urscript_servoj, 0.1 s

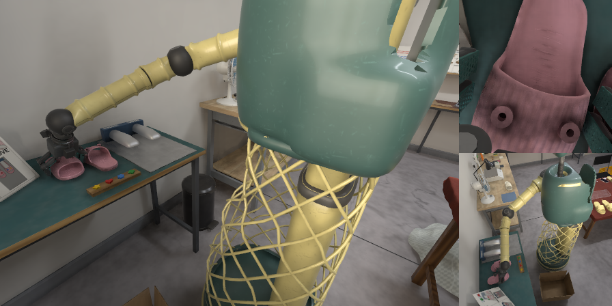R joints 71 -17 68 55 55 62 86, 773 382 808, 45 2 -89, 5 -100 0, 112. Torso joints 831. Base. Camera -172 645 1289, 47 -75 -46, -83 -56 7
servoj([1.2402, -0.2914, 1.1929, 0.9515, 0.9514, 1.0838, 1.5018])
rq_move(0)
set_torso([0.831])
set_base([0.000, 0.000, 0.0000])

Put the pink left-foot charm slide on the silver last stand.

servoj([1.2394, -0.2926, 1.1928, 0.9490, 0.9524, 1.0835, 1.5002])
rq_move(84)
set_base([0.000, 0.000, 0.0003])
